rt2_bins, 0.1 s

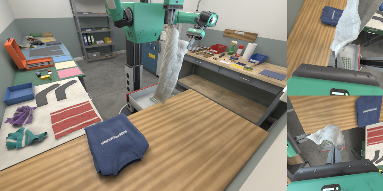R 508 -125 1464, -1 -1 -100, -6 -100 1, 3. L 557 18 1321, 0 -58 -82, -100 0 0, 3. Base. Camera 1130 -772 1555, -66 49 -58, 58 81 3

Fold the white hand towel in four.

0 128 129 126 128 128 140 254 126 132 130 134 127 128 253 128 128 128
